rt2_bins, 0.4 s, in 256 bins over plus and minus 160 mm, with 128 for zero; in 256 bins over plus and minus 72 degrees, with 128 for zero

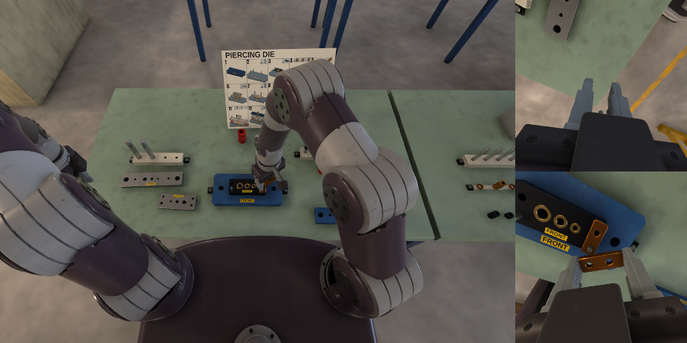R 390 -37 963, 1 -1 -100, 58 -81 2, 56. L 328 481 1074, -1 0 -100, -96 -29 1, 23. Base. Head -1 61. Camera 8 2 1722, 48 -1 -88, -1 -100 0

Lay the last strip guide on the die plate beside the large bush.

0 135 202 122 128 128 197 132 128 128 128 128 128 128 193 128 128 128 128 128
